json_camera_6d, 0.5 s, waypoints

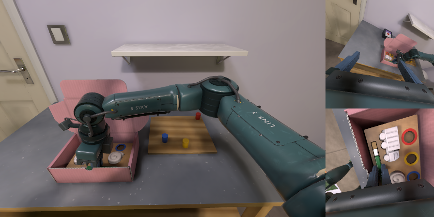R -201 177 431, -17 85 50, -1 -51 86, 11. L -456 27 105, 10 2 99, 97 -22 -10, 110. Base. Head -21 31. Camera 415, 0 -86 -51
{"right": {"position": [-0.201, 0.177, 0.431], "rotation": [-0.985, -0.145, -0.096, -0.009, -0.508, 0.861], "gripper": 0.011}, "left": {"position": [-0.456, 0.027, 0.105], "rotation": [-0.215, -0.976, 0.041, 0.971, -0.218, -0.096], "gripper": 0.110}, "base": [0.000, 0.000, 0.000], "head": [-0.366, 0.540]}

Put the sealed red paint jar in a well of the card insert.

{"right": {"position": [-0.200, 0.167, 0.426], "rotation": [-0.985, -0.145, -0.096, -0.010, -0.508, 0.861], "gripper": 0.026}, "left": {"position": [-0.456, 0.027, 0.105], "rotation": [-0.215, -0.976, 0.042, 0.971, -0.218, -0.096], "gripper": 0.110}, "base": [0.000, 0.000, 0.000], "head": [-0.364, 0.540]}
